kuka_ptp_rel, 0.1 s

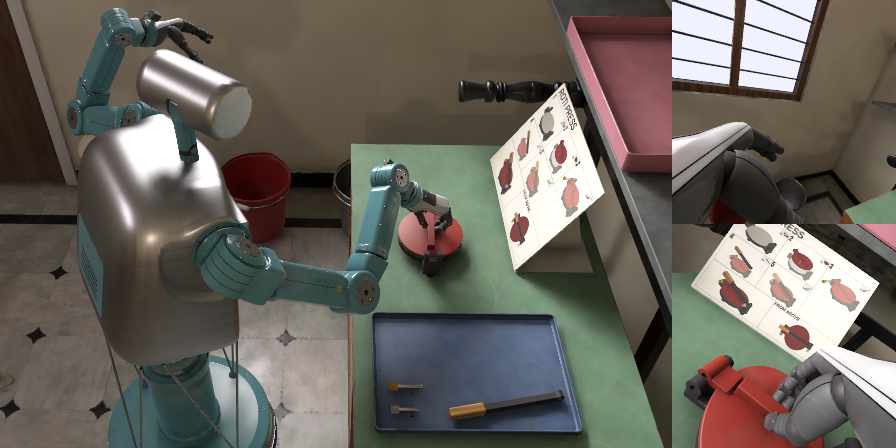R joints 63 9 -42 86 3 -96 70, 662 -117 826, 13 12 -98, 85 -53 5, 12, tips 16 33 124, 20 60 125, 5 60 126. L joints -21 56 105 141 93 -97 89, 319 444 1113, 67 -45 -59, -54 -84 3, 96, tips 15 12 123, 21 -106 124, 4 -106 125. Torso joints 189. Base. Camera -178 -1131 2115, 35 62 -71, 88 -48 1

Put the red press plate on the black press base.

R: PTP_REL {A1 -0.20, A2 0.00, A3 -0.06, A4 -0.14, A5 -0.12, A6 0.29, A7 0.08}
R: GRIP(0.1)
